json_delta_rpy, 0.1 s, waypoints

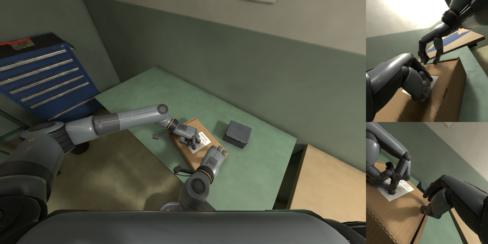R 346 -133 109, 41 -29 -86, 68 -54 50, 22, tips 17 28 123, 25 66 125, 6 65 124, -14 66 121. L 397 -52 93, -27 -40 -88, 21 87 -46, 0, tips 24 -43 81, 23 -47 124, 6 -44 75, -13 -40 67. Base. Head 0 52. Camera 124 1 640, 62 0 -79, 0 -100 0

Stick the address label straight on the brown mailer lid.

{"right": {"position": {"x": 0.9, "y": -0.8, "z": -3.5}, "rotation": {"roll": 0.2, "pitch": 0.0, "yaw": 0.0}, "grip": 0.31, "thumb": {"thumb_x": -0.8, "thumb_y": -7.9, "thumb_z": 1.1}, "index": {"index_x": 0.0, "index_y": -0.5, "index_z": -0.9}, "middle": {"middle_x": 0.0, "middle_y": 0.1, "middle_z": 0.0}, "ring": {"ring_x": -0.2, "ring_y": 0.0, "ring_z": 0.0}}, "left": {"position": {"x": 12.3, "y": -19.8, "z": -3.0}, "rotation": {"roll": 0.3, "pitch": 0.0, "yaw": 0.0}, "thumb": {"thumb_x": 0.1, "thumb_y": -0.8, "thumb_z": -0.6}, "index": {"index_x": 0.0, "index_y": -4.8, "index_z": 0.9}, "middle": {"middle_x": 0.0, "middle_y": -0.7, "middle_z": 0.9}, "ring": {"ring_x": 0.1, "ring_y": 0.5, "ring_z": 0.8}}, "head": {"pan": 0.4, "tilt": 0.1}}
